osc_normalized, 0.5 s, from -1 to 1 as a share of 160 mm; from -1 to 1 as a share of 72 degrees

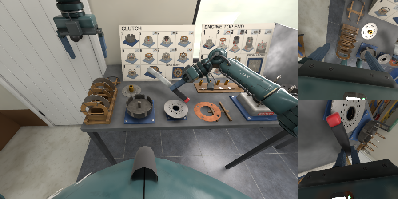R 528 -129 82, -3 74 -67, -68 48 55, 17. L 548 214 239, 0 0 -100, 7 -100 0, 110. Base. Camera 110 -2 435, 70 -2 -72, -3 -100 0

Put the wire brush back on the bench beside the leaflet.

[0.391, -0.076, -0.135, -0.260, -0.192, 0.276, 1.00, 0.233, -0.544, -0.476, -0.003, 0.005, 0.139, 0.05, 0.000, 0.000, 0.000]
